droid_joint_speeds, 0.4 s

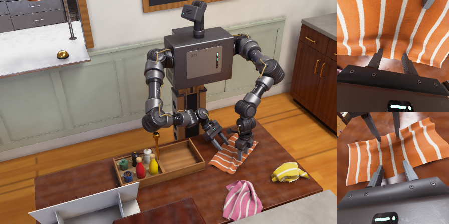R joints 67 22 -120 123 11 -73 -92, 448 -18 18, 66 39 -65, 51 -86 0, 52. L joints 95 -2 -125 77 -56 12 22, 550 43 18, 0 0 -100, -51 86 0, 52. Torso joints 765. Base. Camera 1743 -709 1272, -78 24 -57, 32 95 -4

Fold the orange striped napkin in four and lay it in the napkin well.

[0.02, -0.02, -0.07, -0.03, 0.10, 0.03, -0.03, 0.52, -0.02, -0.01, -0.01, -0.02, 0.01, -0.01, -0.01, 0.52, 0.000, 0.000, 0.000, 0.000]
